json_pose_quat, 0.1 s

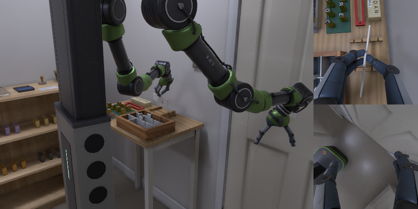R 653 -211 116, 13 10 -99, 78 -63 4, 126, tips 0 -75 146, 12 74 147, -12 74 147. L 570 589 154, -6 50 -86, 100 1 -6, 0, tips 0 7 144, 12 -9 146, -12 -8 146. Base. Camera -355 -880 639, 50 81 -31, 85 -52 0
{"right": {"position": [0.653, -0.211, 0.116], "rotation": [0.015, -0.898, -0.433, -0.081], "gripper": 0.126, "thumb": [0.000, -0.075, 0.146], "index": [0.012, 0.074, 0.147], "middle": [-0.012, 0.074, 0.147]}, "left": {"position": [0.570, 0.589, 0.154], "rotation": [0.205, -0.683, -0.681, -0.163], "gripper": 0.000, "thumb": [0.000, 0.007, 0.144], "index": [0.012, -0.009, 0.146], "middle": [-0.012, -0.008, 0.146]}, "base": [0.000, 0.000, 0.000]}

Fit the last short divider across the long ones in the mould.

{"right": {"position": [0.652, -0.212, 0.117], "rotation": [0.015, -0.898, -0.433, -0.083]}, "left": {"position": [0.524, 0.547, 0.157], "rotation": [0.178, -0.787, -0.557, -0.196], "thumb": [0.000, -0.011, 0.134], "index": [0.012, 0.006, 0.139], "middle": [-0.012, 0.007, 0.139]}}
